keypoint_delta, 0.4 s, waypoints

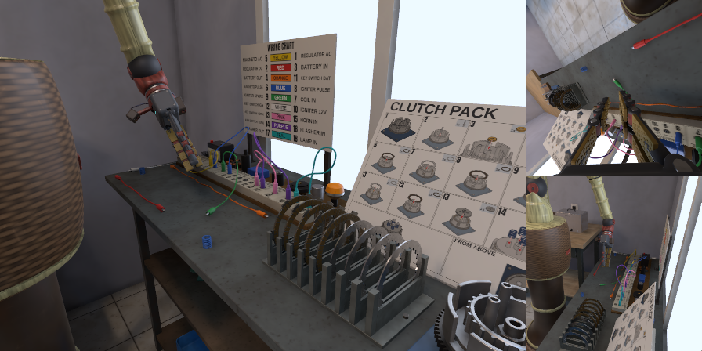R -183 207 768, 46 78 -42, -21 56 80, 20. Camera 330, -1 31 95, 100 3 0

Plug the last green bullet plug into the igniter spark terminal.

R544484468409543511466517513
